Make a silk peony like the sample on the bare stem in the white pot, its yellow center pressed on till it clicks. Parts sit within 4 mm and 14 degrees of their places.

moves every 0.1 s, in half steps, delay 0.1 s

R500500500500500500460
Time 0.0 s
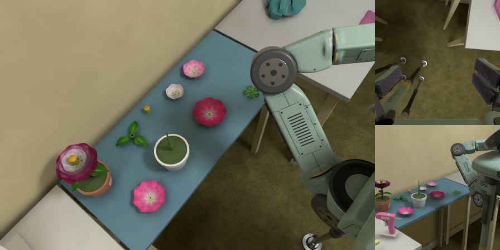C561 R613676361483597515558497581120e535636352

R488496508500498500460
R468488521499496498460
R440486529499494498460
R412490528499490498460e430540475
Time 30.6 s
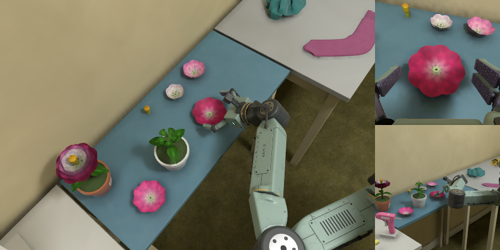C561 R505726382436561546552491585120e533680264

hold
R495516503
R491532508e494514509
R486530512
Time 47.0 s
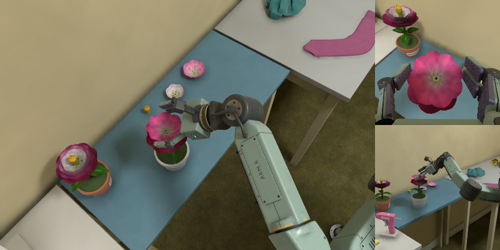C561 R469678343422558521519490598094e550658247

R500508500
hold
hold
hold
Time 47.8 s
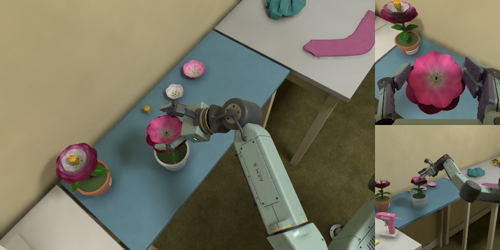C561 R469682343422558521519490598094e550660247

R500510500
hold
hold
hold
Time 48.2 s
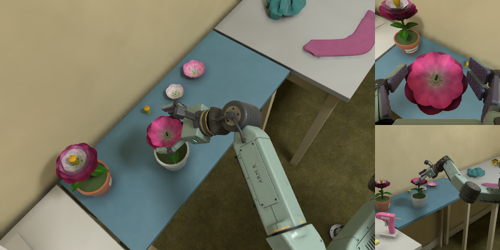C561 R469684343422558521519490598108e550661246

R500500500
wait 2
R501476502
R501452509500502500487
R508448540502506499500
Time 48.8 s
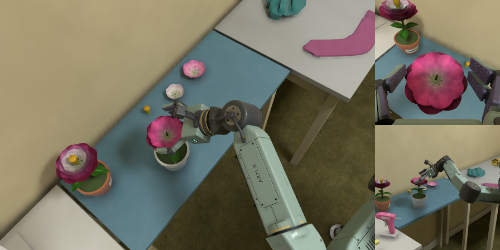C561 R469684343422559521519490598108e550660247

R515464576502510499500e460502548
R519486596501512502500e451512560
R520506602501512502500e456506563
R523516603501514502500
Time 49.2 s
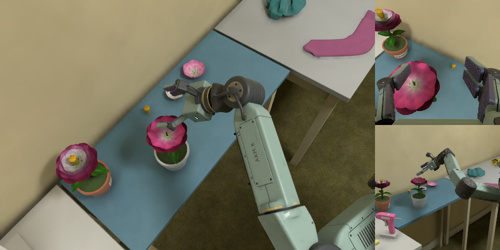C561 R472674357423558527526489596095e543659256

R523524603501516502500
R521530599500516500500
R521534599500516500500
R521538596503516501500
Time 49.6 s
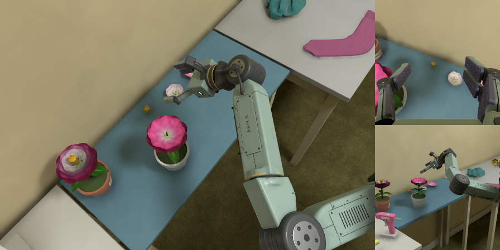C561 R477679380427558535536489593095e535660270

R521544596503516501500
R519546593503516501500
R520550590503516501500
R520556590501516502500
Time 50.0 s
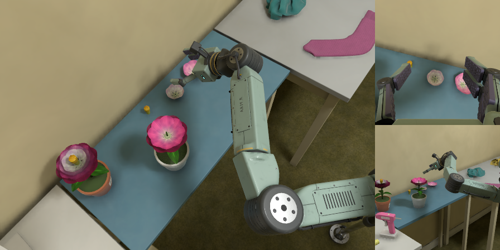C561 R481687398431558543545488588095e529665284

R519562586501516502500e485532556
R518568580503516501500e489530551
R516574571503516501500e492526549
R513582559501514502500e492536539
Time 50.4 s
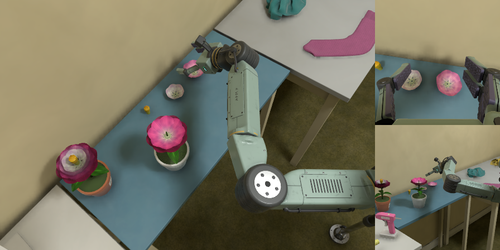C561 R485702420437557552557488582095e526671297

R508586545500512500500e492550527
R506576527502508499500e494544516
R502554511503506501500e497530502
R501526502e498520497
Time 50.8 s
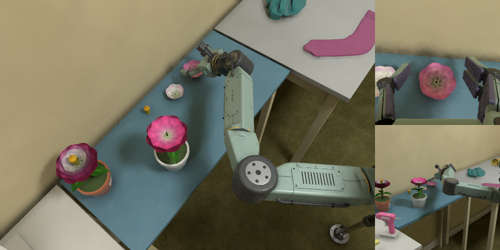C561 R487719430441557558563487577095e525680305

hold
hold
hold
R498510501
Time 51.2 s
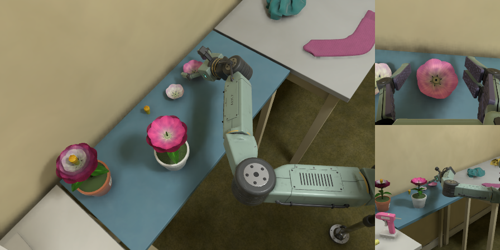C561 R488723431442556559564487575095e524682304

R496520505
R496522505
R499518503
R502510499
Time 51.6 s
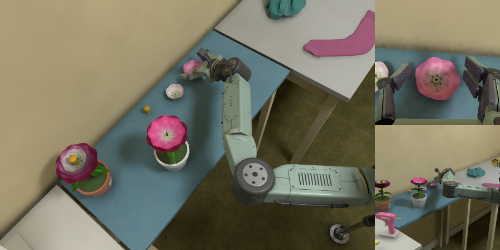C561 R487726432442556559565487575095e524685305

hold
hold
R500500500500500500482
hold
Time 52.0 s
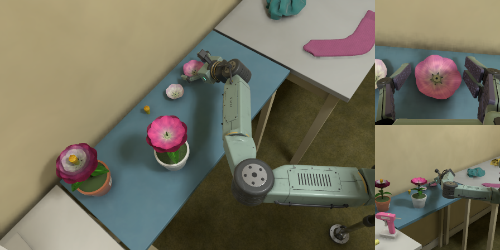C561 R487727431442556559564487575095e524685305

hold
hold
hold
hold
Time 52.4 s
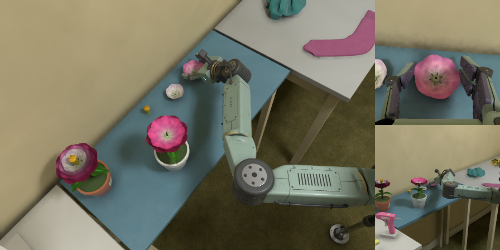C561 R487727431442556559564487575080e524686305

hold
hold
hold
hold
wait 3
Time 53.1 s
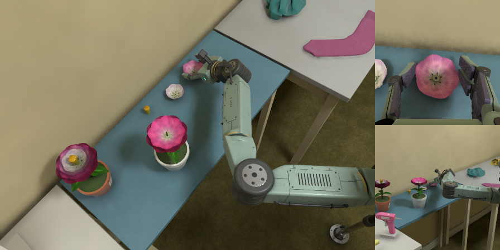C561 R487727431442556559564487575077e524685305

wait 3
R500492500
R500484500
R500478500
R500480500
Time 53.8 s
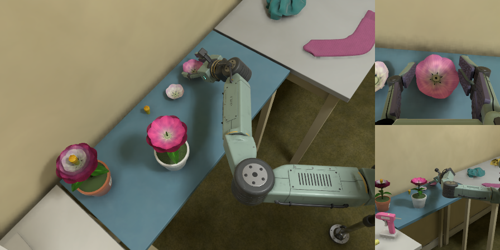C561 R487725431442556559564487575077e524685305

hold
hold
hold
R498474497500498500500
